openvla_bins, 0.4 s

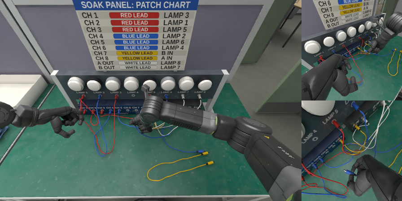R -83 114 654, -77 39 51, 61 23 76, 0, tips 18 36 106, 19 56 108, 6 45 62, -10 43 56, -22 42 51. L -272 109 523, 46 74 49, -31 65 -69, 13, tips 17 -27 106, 17 -67 108, 6 -44 74, -10 -40 66, -22 -39 60. Base. Head 0 47. Camera 1485, 0 -68 -73

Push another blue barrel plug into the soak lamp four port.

115 86 161 121 158 199 0 128 125 131 127 131 130 128 128 128 128 129 127 128 128 128 128 128 128 128 128 128 36 128 128 128 128 128 128 128 128 128 128 128 128 128 128 128 128 128 128 128 128
